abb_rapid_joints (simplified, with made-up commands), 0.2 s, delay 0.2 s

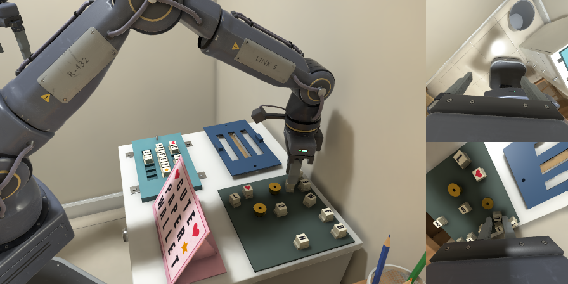R joints 23 45 -37 65 12 61 16, 446 -588 770, -1 0 -100, 93 37 -1, 23. L joints -28 7 -9 107 -19 73 26, 368 167 958, 0 0 -100, 0 -100 0, 110. Torso joints 399. Base. Camera -94 -667 1226, 72 37 -58, 46 -89 -1
T_ROB_R: MoveAbsJ [22.6,44.6,-36.9,65.4,12.4,61.5,16.4], v10, fine, tool0;
T_ROB_R: g_MoveTo 22.9;
T_ROB_L: MoveAbsJ [-28.5,7.2,-9.4,107.2,-18.6,73.3,25.7], v10, fine, tool0;
T_ROB_L: g_MoveTo 110.0;
Set_torso [398.8];
Set_base [0.0,0.0,0.0];

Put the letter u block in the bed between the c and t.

T_ROB_R: MoveAbsJ [23.2,46.3,-37.5,66.1,15.1,59.2,14.6], v60, fine, tool0;
T_ROB_L: MoveAbsJ [-28.5,7.2,-9.4,107.3,-18.6,73.3,25.7], v10, fine, tool0;
